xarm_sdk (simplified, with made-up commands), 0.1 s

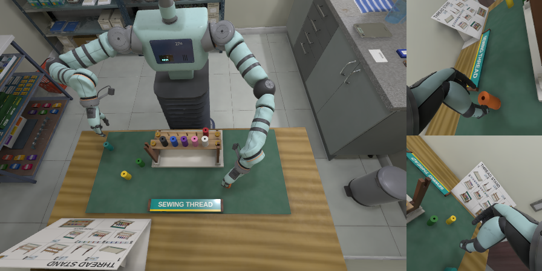R 445 -272 268, 0 0 -100, 100 0 0, 26, tips 13 13 105, 13 66 106, 5 37 62. L 617 247 86, 0 -1 -100, -71 70 0, 28, tips 13 -11 104, 12 -68 105, 5 -36 62. Base. Camera 830 178 913, -48 -5 -88, -1 100 -5
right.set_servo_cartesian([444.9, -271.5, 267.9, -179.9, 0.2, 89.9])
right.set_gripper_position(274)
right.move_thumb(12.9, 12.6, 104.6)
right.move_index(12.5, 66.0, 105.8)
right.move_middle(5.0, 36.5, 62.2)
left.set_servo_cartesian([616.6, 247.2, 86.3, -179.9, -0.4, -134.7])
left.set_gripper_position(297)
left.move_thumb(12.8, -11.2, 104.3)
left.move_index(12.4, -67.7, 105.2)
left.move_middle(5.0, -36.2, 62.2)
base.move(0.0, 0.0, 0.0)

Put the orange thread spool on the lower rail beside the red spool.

right.set_servo_cartesian([445.3, -271.6, 267.7, -179.9, 0.1, 89.9])
right.set_gripper_position(278)
right.move_thumb(13.0, 11.9, 104.6)
right.move_index(12.5, 65.9, 105.8)
right.move_middle(5.0, 36.6, 62.4)
left.set_servo_cartesian([617.8, 247.3, 66.6, -180.0, -0.1, -134.7])
left.set_gripper_position(132)
left.move_thumb(12.8, -22.4, 104.3)
left.move_index(12.4, -56.1, 105.2)
left.move_middle(4.7, -36.2, 61.8)
base.move(-0.1, 0.0, 0.0)
